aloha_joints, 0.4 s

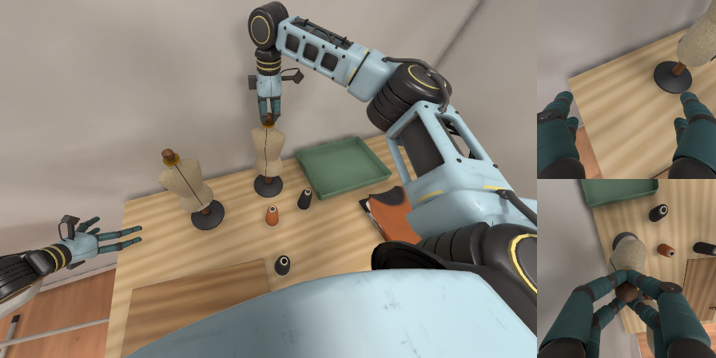R joints 94 29 -81 69 89 -101 -130, 572 -174 386, 0 0 -100, -99 17 0, 0, tips 19 -6 130, 19 6 130, -19 6 130, -19 -6 131. L joints -25 104 -21 113 35 4 136, 451 361 187, 61 -36 -71, -50 -86 0, 112, tips 19 73 127, 19 -73 127, -19 -73 127, -19 73 127. Torso joints 800. Base. Head -19 55. Camera 122 -22 730, 54 -18 -82, -32 -95 0
[-0.433, 1.816, -0.363, 1.975, 0.616, 0.064, 2.368, 1.00, 0.019, 0.073, 0.127, 0.019, -0.073, 0.127, -0.019, -0.073, 0.127, -0.019, 0.073, 0.127, 1.639, 0.512, -1.420, 1.205, 1.562, -1.760, -2.272, 0.00, 0.019, -0.006, 0.130, 0.019, 0.006, 0.130, -0.019, 0.006, 0.130, -0.019, -0.006, 0.131, 0.800, 0.000, 0.000, 0.000, -0.326, 0.959]

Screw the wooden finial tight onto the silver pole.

[-0.430, 1.816, -0.365, 1.975, 0.616, 0.064, 2.368, 1.00, 0.019, 0.074, 0.126, 0.019, -0.073, 0.127, -0.019, -0.073, 0.127, -0.019, 0.074, 0.126, 1.638, 0.513, -1.416, 1.207, 1.558, -1.763, -1.223, 0.00, 0.019, 0.005, 0.125, 0.019, -0.012, 0.121, -0.019, -0.012, 0.121, -0.019, 0.012, 0.120, 0.800, 0.000, 0.000, 0.000, -0.326, 0.959]
